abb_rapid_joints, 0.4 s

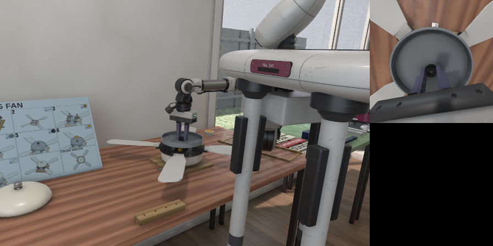R joints 39 111 -74 129 -64 89 148, 535 181 126, 0 0 -100, 82 57 0, 25. Torso joints 507. Base. Camera -510 637 490, 88 -39 -25, -40 -92 4
MoveAbsJ [38.6,110.6,-74.1,129.1,-64.3,88.5,148.2], vmax, fine, tool0;
g_MoveTo 24.9;
Set_torso [506.7];
Set_base [0.0,0.0,0.0];

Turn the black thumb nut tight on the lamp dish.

MoveAbsJ [39.0,112.2,-74.7,129.1,-63.5,87.0,155.7], vmax, fine, tool0;
g_MoveTo 0.0;
